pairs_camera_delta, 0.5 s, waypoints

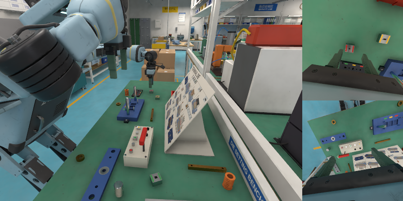R -111 -106 546, 0 91 42, 12 -41 90, 110. L 0 -117 1166, 0 91 41, -16 41 -90, 58. Base. Camera 449, 0 -91 -42

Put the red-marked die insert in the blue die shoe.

R: position x=+0 y=+0 z=+0 | L: position x=+2 y=+37 z=+28 rotation rx=+0.3 ry=-3.4 rz=-1.9
